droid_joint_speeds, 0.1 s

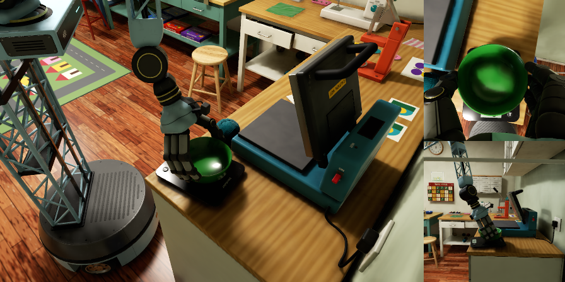R joints 20 47 -24 125 145 24 -45, 548 -426 88, 38 -32 -87, -65 -76 0, 139, tips 0 -86 175, 30 71 178, 0 76 178, -30 70 178. Torso joints 698. Camera 504 -960 668, 9 71 -70, 99 -14 -1

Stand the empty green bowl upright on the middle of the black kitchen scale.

[-0.02, 0.00, -0.01, 0.03, 0.03, 0.03, -0.02, 0.19, 0.000, 0.000, 0.000, 0.000, 0.000, 0.000, 0.000, 0.000, 0.000, 0.000, 0.000, 0.000, -0.004]
